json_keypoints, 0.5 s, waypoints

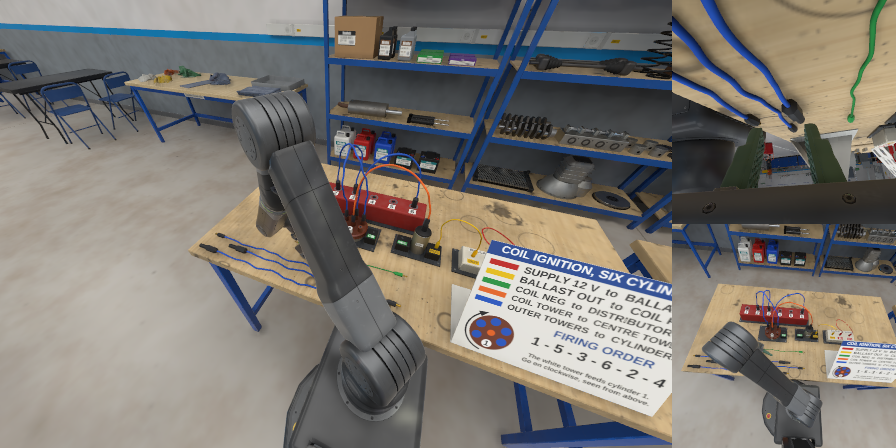R 306 200 62, -16 -78 -61, 97 -23 3, 35. Base. Head 22 44. Camera -93 32 658, 67 26 -70, 37 -93 0
{"arm": {"points": [325.3, 292.7, 135.6, 278.8, 206.0, 61.5, 332.3, 193.4, 63.1]}, "base": [0.0, 0.0, 0.000], "head": [0.377, 0.772]}

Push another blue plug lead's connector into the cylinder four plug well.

{"arm": {"points": [298.1, 302.6, 118.9, 270.2, 198.9, 58.7, 325.3, 198.5, 59.0]}, "base": [0.1, 0.1, 0.000]}
